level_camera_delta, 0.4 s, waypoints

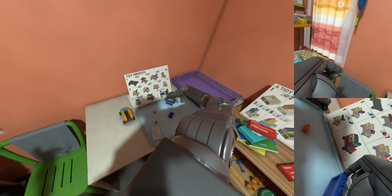R 203 623 611, 1 99 13, -90 -5 43, 42, tips 13 3 105, 13 77 107, 5 38 53, -9 35 48, -18 35 43. L -509 228 -102, 20 60 78, 97 1 -25, 81, tips 13 10 103, 18 -89 104, 3 -89 105, -11 -90 102, -24 -88 86. Base. Head -50 44. Camera 1427, 0 69 72, 100 0 0

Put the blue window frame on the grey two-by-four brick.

R500491500500500500485t500511500i500494501m500500500r500501499l501499500 L500500500 B500500500
